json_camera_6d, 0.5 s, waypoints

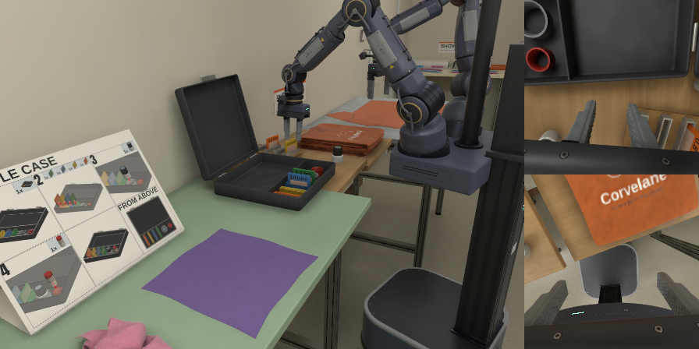R 467 -324 1553, 4 93 37, 72 -28 63, 110. L 112 -139 1421, 0 95 32, -80 -19 57, 38. Base. Camera 514, -4 -93 -37
{"right": {"position": [0.467, -0.324, 1.553], "rotation": [-0.694, -0.239, 0.679, 0.719, -0.284, 0.634], "gripper": 0.110}, "left": {"position": [0.112, -0.139, 1.421], "rotation": [-0.596, 0.260, -0.759, -0.803, -0.190, 0.565], "gripper": 0.038}, "base": [0.000, 0.000, 0.000]}

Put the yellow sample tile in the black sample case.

{"right": {"position": [0.467, -0.324, 1.553], "rotation": [-0.694, -0.240, 0.679, 0.719, -0.285, 0.634], "gripper": 0.110}, "left": {"position": [0.113, -0.175, 1.522], "rotation": [-0.642, 0.307, -0.703, -0.766, -0.216, 0.605], "gripper": 0.030}, "base": [0.000, 0.000, 0.000]}
